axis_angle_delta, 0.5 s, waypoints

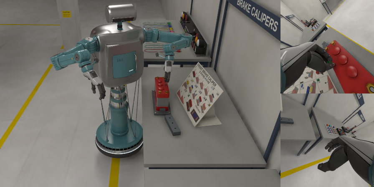R 578 -392 318, 0 0 -100, 98 17 0, 59, tips 15 10 125, 24 84 125, 6 84 125. L 448 170 193, -2 0 -100, -87 50 2, 6, tips 16 -34 124, 24 -54 125, 7 -56 126. Base. Camera 1726 -807 1074, -73 43 -53, 51 86 1

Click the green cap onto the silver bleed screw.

right position: 0.0 0.0 0.0; gripper: 5.9; thumb: 0.0 0.1 0.0; index: 0.0 0.0 0.0; middle: 0.0 0.0 0.0
left position: 0.1 0.0 -0.7; gripper: 0.0; thumb: -0.1 -1.0 -0.3; index: -0.1 0.5 -0.2; middle: -0.1 0.8 -0.4
